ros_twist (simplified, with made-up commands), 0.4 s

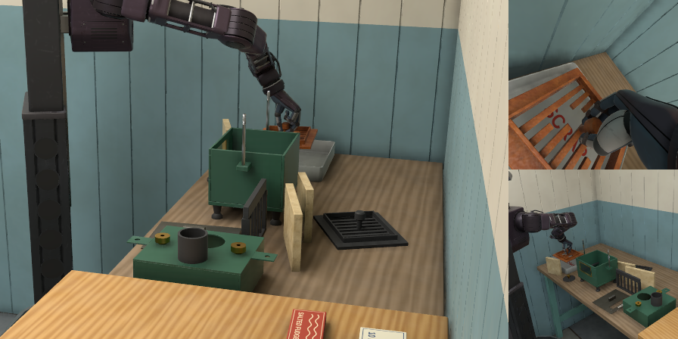R 562 -3 107, -13 -2 -99, 96 -25 -12, 7, tips 15 27 104, 23 48 105, 5 45 105, -9 36 47, -18 35 42. Base. Camera -61 -2126 683, 23 92 -30, 97 -23 3

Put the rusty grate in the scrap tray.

twist: {linear: {x: 0.004, y: -0.004, z: -0.097}, angular: {x: 0.03, y: 0.08, z: -0.10}}
gripper: {position: 0.000}
thumb: {thumb_x: 0.000, thumb_y: 0.000, thumb_z: 0.000}
index: {index_x: 0.000, index_y: 0.000, index_z: 0.000}
middle: {middle_x: 0.000, middle_y: 0.000, middle_z: 0.000}
ring: {ring_x: 0.000, ring_y: 0.000, ring_z: 0.000}
little: {little_x: 0.000, little_y: 0.000, little_z: 0.000}
cmd_vel: {linear: {x: 0.000, y: 0.000}, angular: {z: 0.000}}
